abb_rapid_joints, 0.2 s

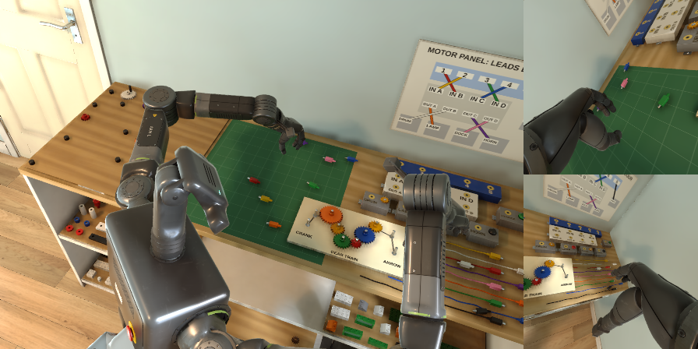R joints 122 41 -73 88 -101 97 -136, 565 -216 323, 0 0 -100, 100 0 0, 96, tips 15 -12 123, 21 106 124, 4 106 125, -13 107 122, -28 104 102. L joints 114 63 -101 98 70 -63 48, 590 348 99, 1 0 -100, -99 -12 -1, 36, tips 15 -21 124, 24 -72 125, 6 -73 125, -10 -41 65, -21 -39 59. Torso joints 181. Base. Camera -47 -501 1058, 37 59 -72, 87 -49 4
T_ROB_R: MoveAbsJ [121.8,41.5,-72.5,87.7,-101.3,97.1,-136.0], vmax, fine, tool0;
T_ROB_R: g_MoveTo 96.0;
T_ROB_R: Set_thumb [14.9,-12.0,123.1];
T_ROB_R: Set_index [21.1,105.6,124.2];
T_ROB_R: Set_middle [3.9,106.3,125.3];
T_ROB_R: Set_ring [-12.6,106.7,121.6];
T_ROB_R: Set_little [-28.1,104.3,102.2];
T_ROB_L: MoveAbsJ [113.9,62.8,-101.2,97.9,70.0,-63.2,47.6], vmax, fine, tool0;
T_ROB_L: g_MoveTo 36.0;
T_ROB_L: Set_thumb [15.1,-21.4,124.1];
T_ROB_L: Set_index [24.1,-72.3,125.1];
T_ROB_L: Set_middle [6.0,-72.6,125.0];
T_ROB_L: Set_ring [-9.9,-40.7,65.5];
T_ROB_L: Set_little [-21.4,-39.1,59.4];
Set_torso [180.6];
Set_base [0.0,0.0,0.0];

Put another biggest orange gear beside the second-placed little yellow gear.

T_ROB_L: MoveAbsJ [114.4,70.4,-100.6,101.3,67.7,-67.2,51.0], vmax, fine, tool0;
T_ROB_L: g_MoveTo 35.9;
T_ROB_L: Set_thumb [15.2,-21.4,124.1];
T_ROB_L: Set_middle [6.0,-72.7,125.0];
T_ROB_L: Set_ring [-9.9,-40.6,64.9];
T_ROB_L: Set_little [-21.1,-39.1,58.9];
Set_base [0.0,-0.1,0.0];
